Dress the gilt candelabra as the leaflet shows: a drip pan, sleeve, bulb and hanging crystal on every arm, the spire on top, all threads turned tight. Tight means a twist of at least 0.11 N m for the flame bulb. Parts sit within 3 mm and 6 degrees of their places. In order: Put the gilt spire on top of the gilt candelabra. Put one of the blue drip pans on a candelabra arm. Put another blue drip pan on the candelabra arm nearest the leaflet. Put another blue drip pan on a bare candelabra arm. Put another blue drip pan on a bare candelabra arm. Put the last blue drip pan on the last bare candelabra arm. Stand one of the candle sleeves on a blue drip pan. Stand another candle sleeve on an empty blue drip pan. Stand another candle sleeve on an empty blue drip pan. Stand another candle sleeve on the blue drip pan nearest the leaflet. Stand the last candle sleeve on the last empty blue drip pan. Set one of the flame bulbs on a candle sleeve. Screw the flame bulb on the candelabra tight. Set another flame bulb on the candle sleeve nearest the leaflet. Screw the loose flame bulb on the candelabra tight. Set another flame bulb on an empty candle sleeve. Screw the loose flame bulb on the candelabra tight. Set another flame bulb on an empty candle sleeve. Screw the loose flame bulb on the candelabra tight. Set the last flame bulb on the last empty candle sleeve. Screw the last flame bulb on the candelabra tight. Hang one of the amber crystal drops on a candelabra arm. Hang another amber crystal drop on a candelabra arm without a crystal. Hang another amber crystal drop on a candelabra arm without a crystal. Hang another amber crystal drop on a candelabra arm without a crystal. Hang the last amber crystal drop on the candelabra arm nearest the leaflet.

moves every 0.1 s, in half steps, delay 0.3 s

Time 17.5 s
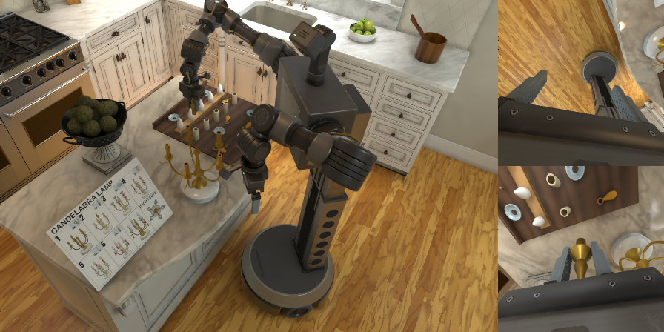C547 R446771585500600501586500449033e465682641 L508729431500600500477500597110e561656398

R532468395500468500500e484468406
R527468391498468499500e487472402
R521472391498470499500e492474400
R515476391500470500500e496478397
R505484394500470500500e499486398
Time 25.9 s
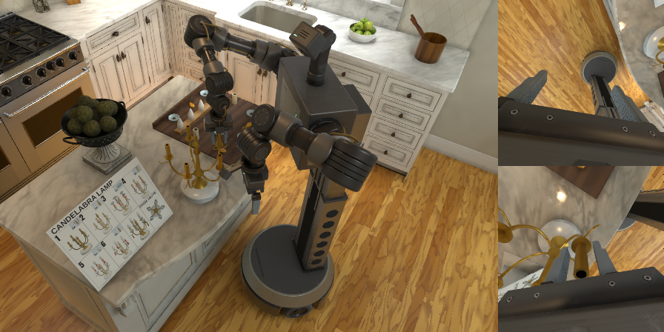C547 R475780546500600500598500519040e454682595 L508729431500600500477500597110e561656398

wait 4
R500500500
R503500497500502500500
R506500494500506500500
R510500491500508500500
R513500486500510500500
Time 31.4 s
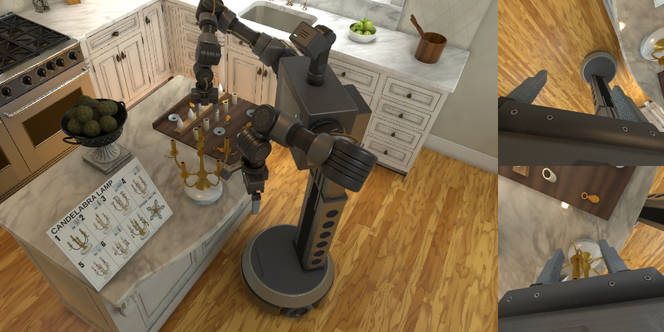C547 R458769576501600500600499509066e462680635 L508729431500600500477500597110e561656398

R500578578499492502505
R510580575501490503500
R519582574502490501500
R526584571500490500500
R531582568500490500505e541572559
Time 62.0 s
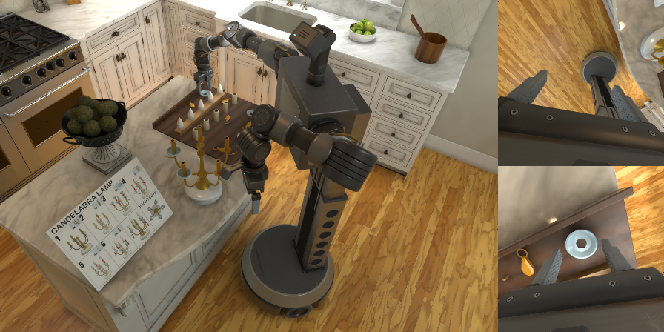C547 R443831704501600499567500574067e488727675 L508729431500600500477500597110e561656398

hold
hold
R500500500502500501481
R500500500
R500500500500500500500
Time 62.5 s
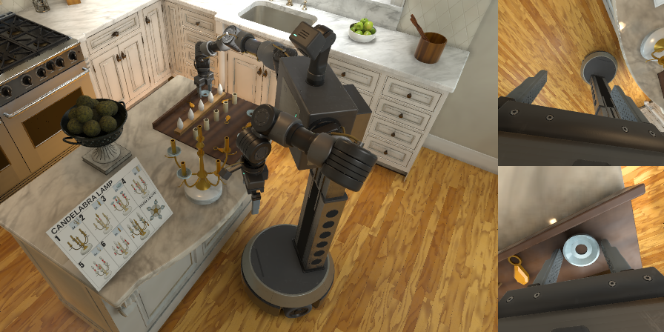C547 R443834704500600500567500574067e487729674 L508729431500600500477500597110e561656398

hold
hold
hold
R500492500
R500482500
R501466498
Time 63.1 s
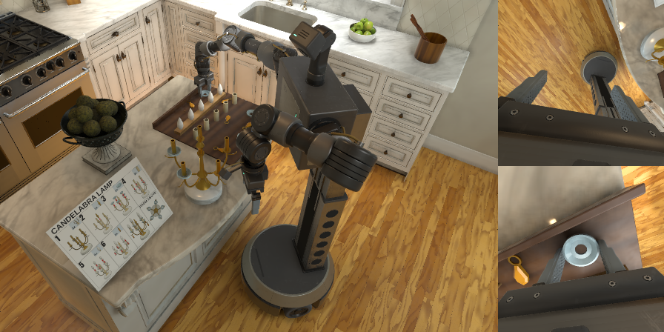C547 R443834704500600500567500574057e487729674 L508729431500600500477500597110e561656398

R501450492
R500432475
R502422458
R503420442
R503420429
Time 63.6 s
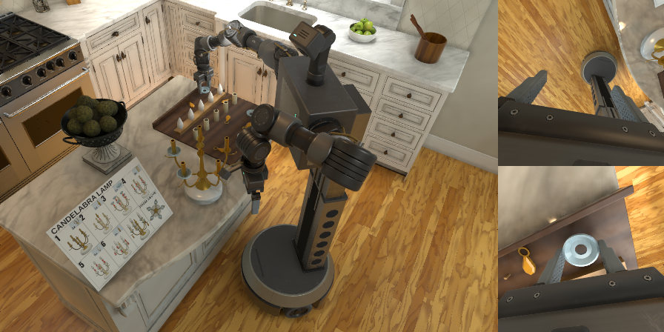C547 R443823702500600500567500574057e491721678 L508729431500600500477500597110e561656398

R503422418
R505426413
R506430409
R508432405
R508436405
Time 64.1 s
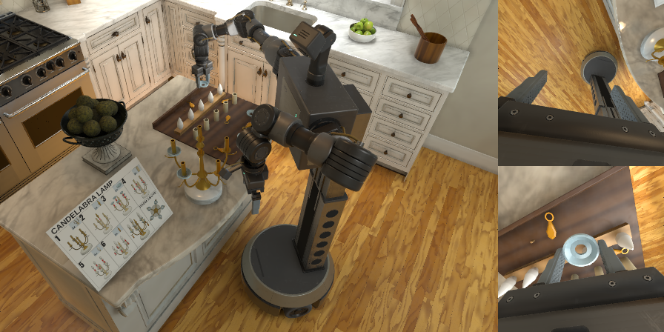C547 R444801681499600501567500574057e501713684 L508729431500600500477500597110e561655398

R508440405e485464488
R509442401e476446483
R511440400e475440481
R515442397e469444474
R517446398e466450471
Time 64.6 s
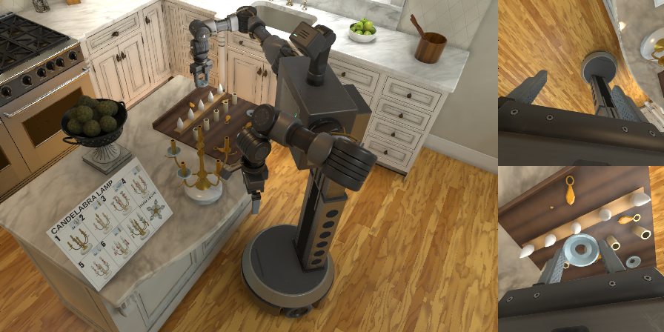C547 R445786659499600500567500574057e499706682 L508729431500600500477500597110e561655398

R517448396e459456465
R516450393e458446458
R518454394e458434449
R520454395e460434446
R521454391e456440438
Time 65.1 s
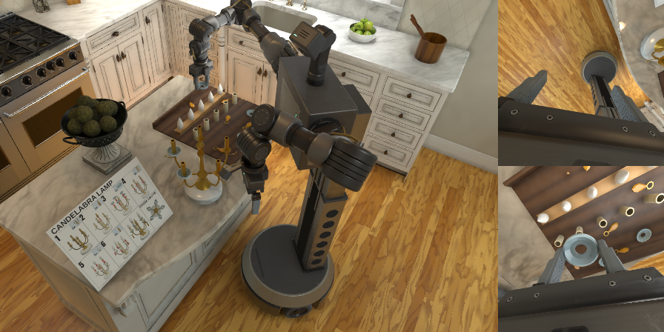C547 R449772632499600501567500574057e490692674 L508729431500600500477500597110e561656398

R523458392e455448434
R524462390e457448428
R524464390e460448420
R524466388e462450415
R526468388e465454412
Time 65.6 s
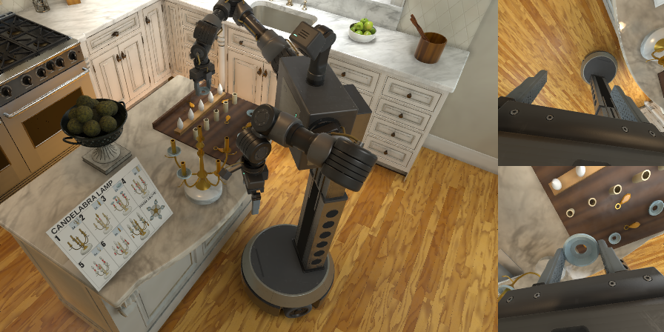C547 R454760604499600501567500574057e479677658 L508729431500600500477500597110e561655398

R529472387e467458406
R529474387e471462401
R529478387e476466398
R529480387e481470396
R531484388e484476393
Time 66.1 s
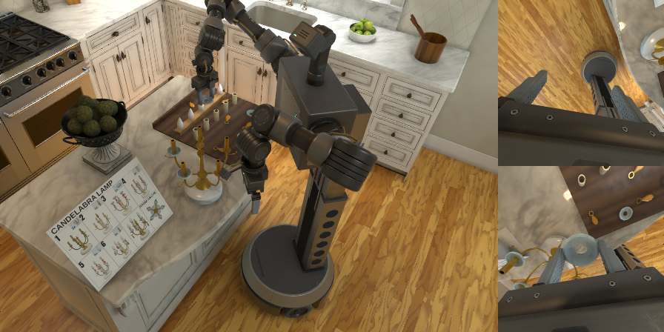C547 R461752575500600501567500574057e470664634 L508729431500600500477500597110e561655398

R531488388e489482392
R531494388e493490392
R529498387e498494389
R529504387e501500388
R527510391e504506391
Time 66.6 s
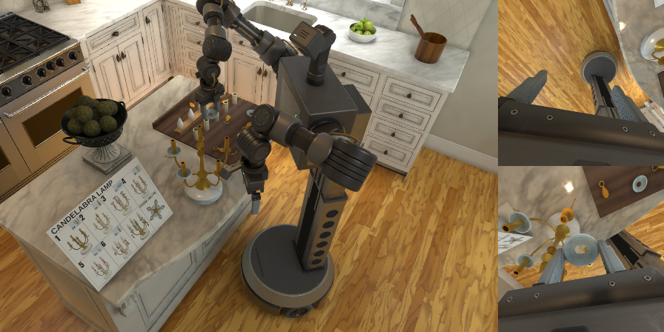C547 R468748546500600500567499574057e467658605 L508729431500600500477500597110e561656398

R525518392e507514394
R522522395
R517524409
R513524426e506530428
R509518450
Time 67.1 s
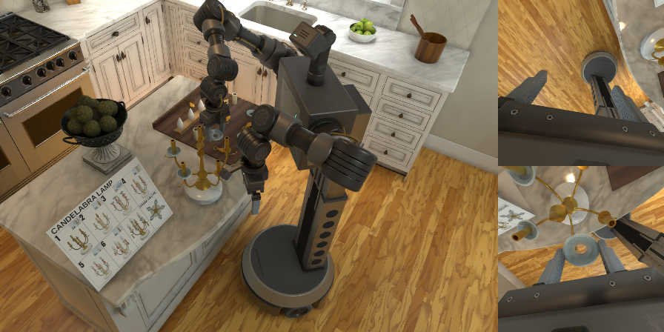C547 R475751517501600501567499574057e468660576 L508729431500600500477500597110e561656398

R504512470
R500504487
R501502498
hold
hold
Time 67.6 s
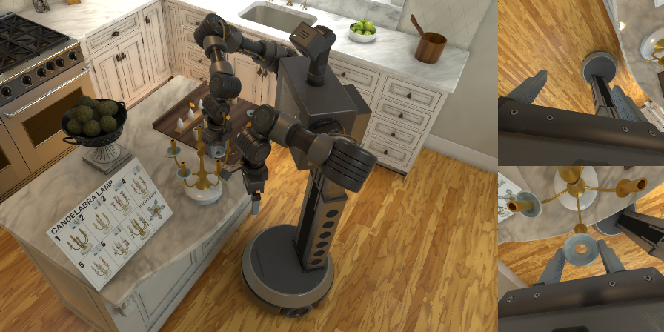C547 R477755504500600500567500574057e470665563 L508729431500600500477500597110e561656398

hold
R500504500
R499512502
R501522503
R502530501
R500534500
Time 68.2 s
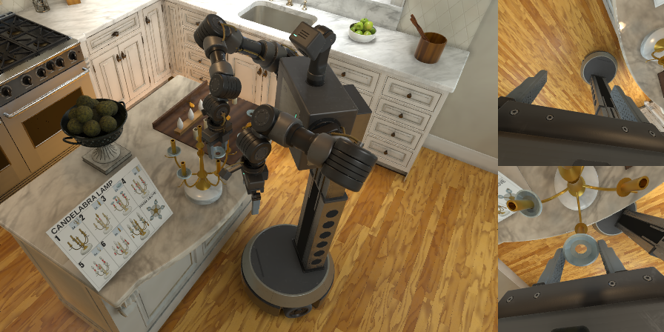C547 R477756504501600500567500574057e469666563 L508729431500600500477500597110e561656398

R500534500
R500528500
R500520500
R502512501
hold
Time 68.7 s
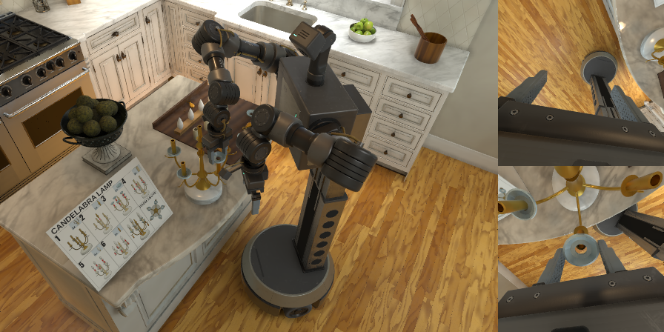C547 R478764504501600500567500574057e467672561 L508729431500600500477500597110e561656398

R499502502
hold
R500500500
hold
hold
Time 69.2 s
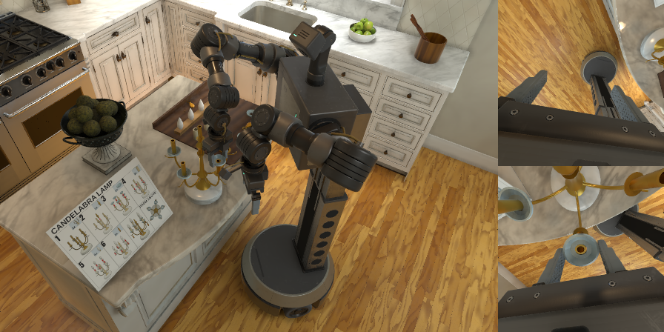C547 R478767504501600500567500574057e466673561 L508729431500600500477500597110e561656398

R500504500
R500512500
R499526502
R499536502
R500546500
R500548500
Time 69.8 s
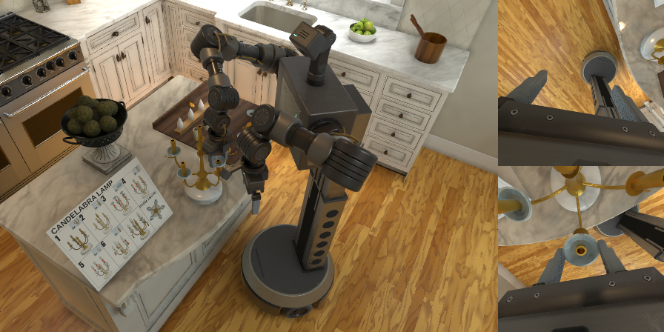C547 R478771504501600500567500574057e466675560 L508729431500600500477500597110e561656398

R500544500
R502534501e497518490
R502522501
R502510501
hold
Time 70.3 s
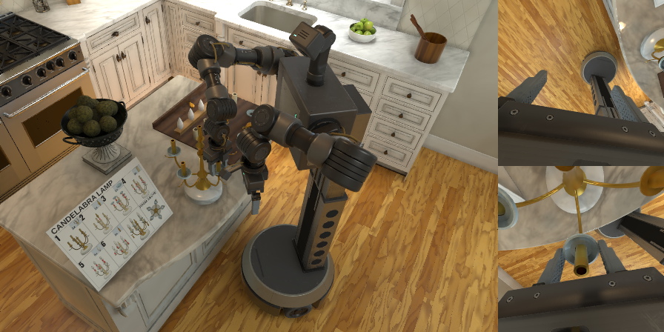C547 R478781504501600500567500574057e464683557 L508729431500600500477500597110e561656398

hold
R499500502500500500517
hold
hold
R500500500
hold
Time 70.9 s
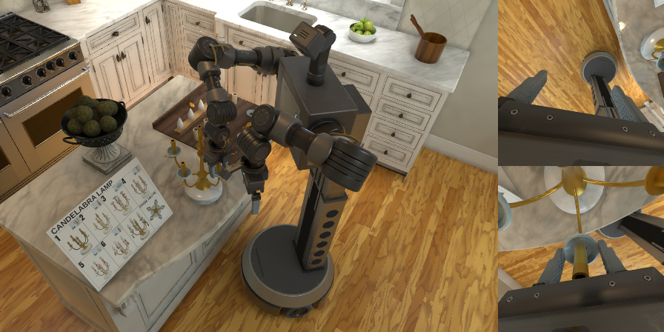C547 R478782504500600500567500574074e464683557 L508729431500600500477500597110e561656398

hold
R500490500
R500480500
R497460501
R496442505
R485426514500502500500
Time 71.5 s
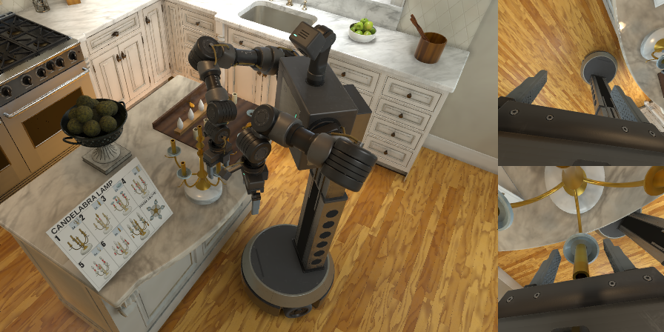C547 R478779504500600500567500574074e464682557 L508729431500600500477500597110e561656398

R470418526
R456422540500502500500
R446430551e503450565
R442446562500502500500e500460572
R438458574e496470577
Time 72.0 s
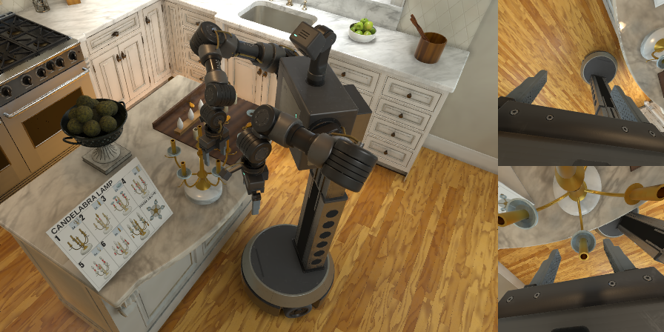C547 R472762509500600500568500573074e465670567 L508729431500600500477500597110e561656398

R441472583500502500500
R446486589
R454502596502502501500
R462516597502502501503
R472530598500502500500e489516585
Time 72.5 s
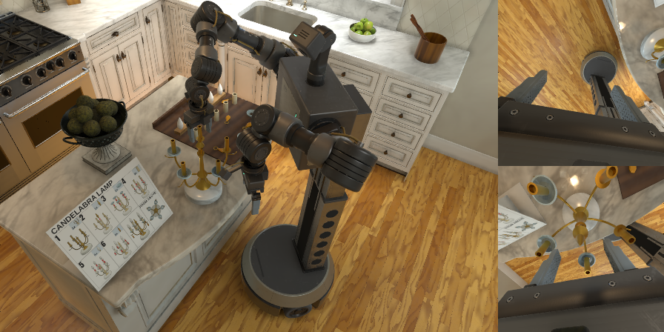C547 R455752531500600499569500572074e464663589 L508729431500600500477500597110e561656398

R480542599500504500500e491522586
R491550594e491530580
R498560590e493538576
R508568586500502500500e493542569
R516574582e493548568
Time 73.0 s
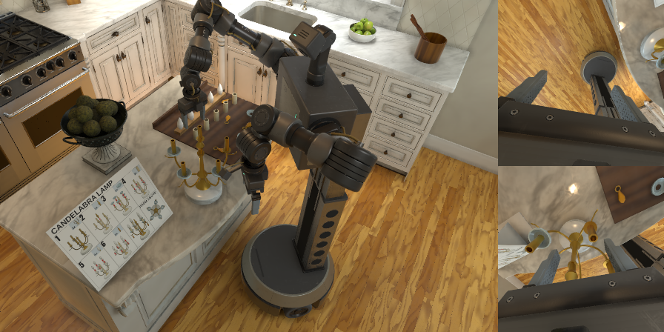C547 R450761554500600500571500571077e461668612 L508729431500600500477500597110e561656398

R522578576
R526582571502502501500
R530586566
R536588561500502500500
R540592556500502500500e497588550
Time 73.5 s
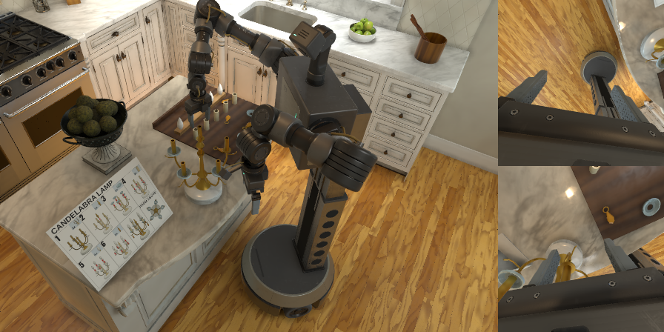C547 R455783577500600500572500569077e459682629 L508729431500600500477500597110e561656398

R540590548500502500500e499592544
R537582540500502500500e504592537
R531566532e508574532
R522548521
R515528512500502500500
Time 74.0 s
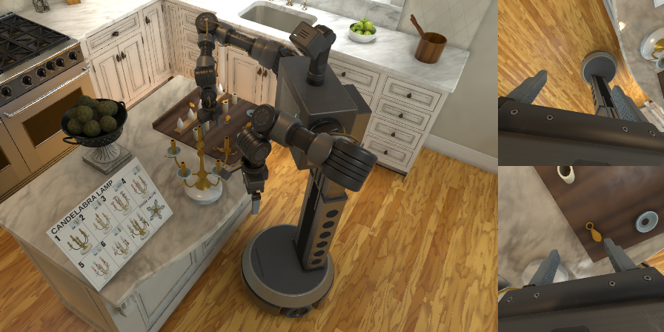C547 R464806590500600500573500568077e459704641 L508729431500600500477500597110e561655398

R507512505
R502504501
hold
hold
B499500499
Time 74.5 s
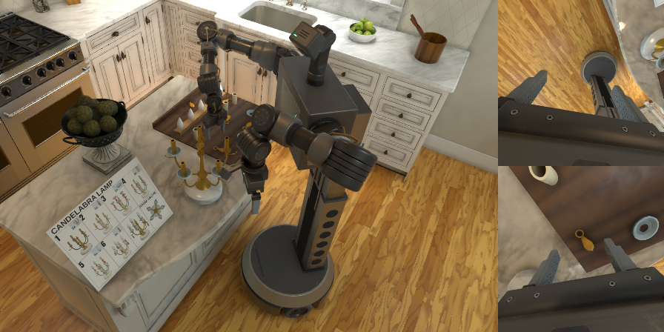C547 R467811592500600500574500568077e460711644 L508729431500600500477500597110e561656398

B491500489
B476501472
R507498505 L507498505 B463501456
B457502449
L516492510 B460502452
B471501466
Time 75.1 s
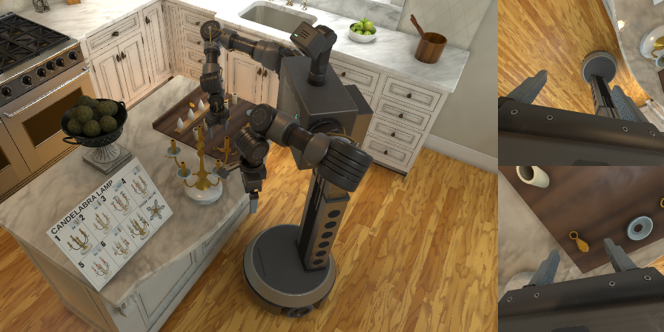C547 R479812601501600500579499562077e477711654 L507730437501600500485500599110e560656402

B487500487
R483504488 L480510485
hold
hold
hold
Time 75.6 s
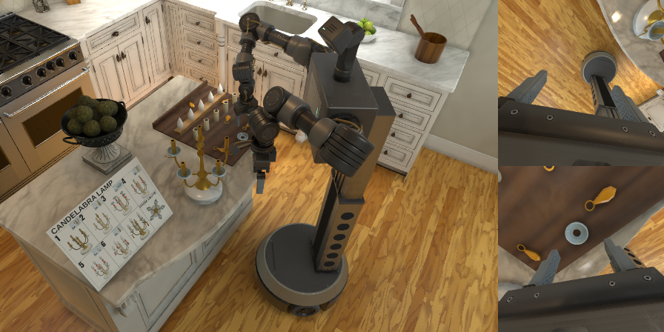C547 R502811615499600499585501553077e502711666 L513728449499600500495500600110e558655406

hold
hold
hold
hold
hold
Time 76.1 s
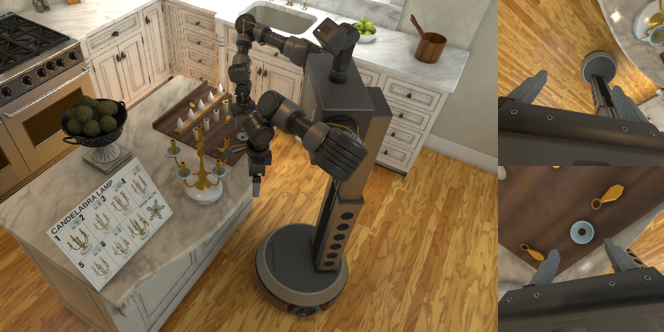C547 R501811614500600500584500553077e501711666 L513729448500600500495500600110e558656406

hold
R505510504
R503522503
R500532500
R499536497500498500500
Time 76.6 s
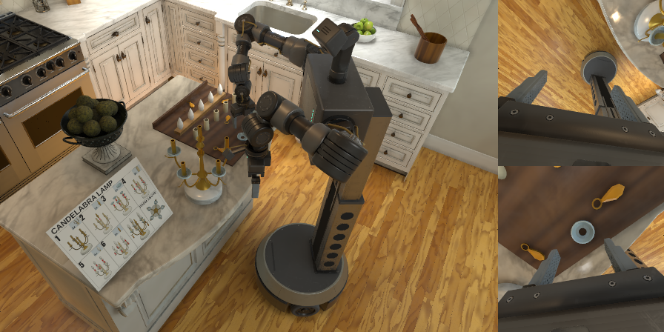C547 R499812613500600500584500554077e501712666 L511729448500600500495500600110e558656406

R499536497
R500528500
R501514503
hold
hold
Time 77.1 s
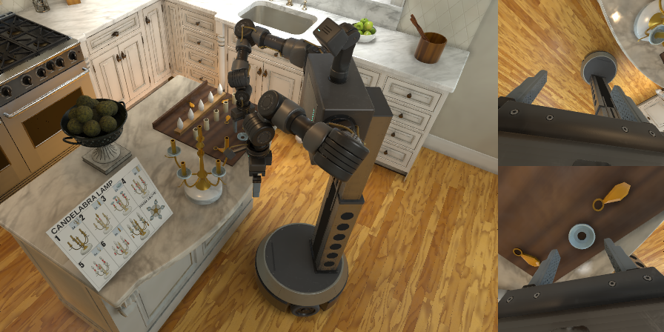C547 R499820613500600500584500554077e501718665 L511729447500600500495500600110e558656406

hold
hold
hold
R502508501
R502516501
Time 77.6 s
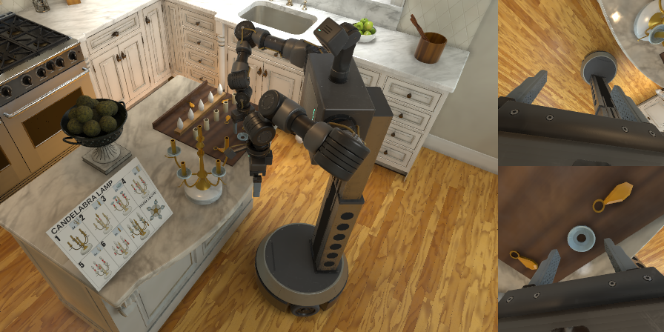C547 R500821614500600500584500554077e501719665 L511729448500600500495500600110e558656406

R503528499
R501538498500500500493
R500544500
R500542500500500500494
R502530501
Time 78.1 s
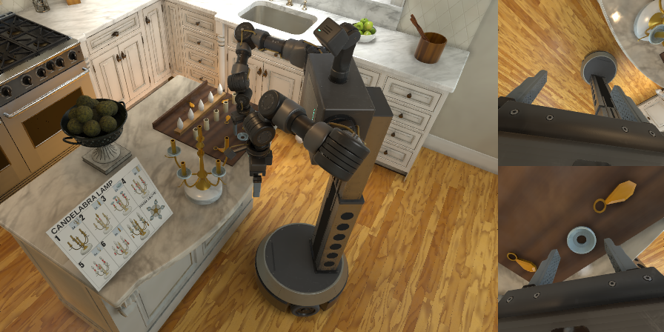C547 R500827613500600500584500554073e501723664 L511729448500600500495500600110e558656406

R502518501e498508495
hold
hold
hold
R500500500500500500480
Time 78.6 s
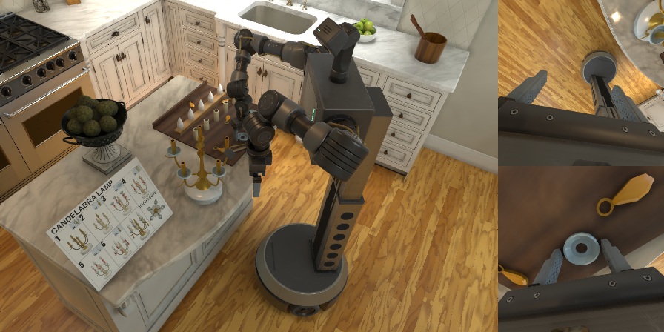C547 R500834614500600500584500554067e500728663 L511729448500600500495500600110e558656406

hold
R500500500
hold
hold
hold
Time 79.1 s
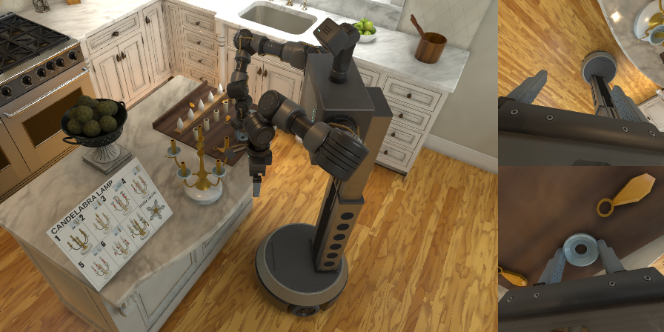C547 R500834613500600500584500554055e500728663 L511729448500600500495500600110e558656406

R500492500
R500480500
R499462497
R496446494
R488428485
R481414474
R471408460e476426466 Le501500498
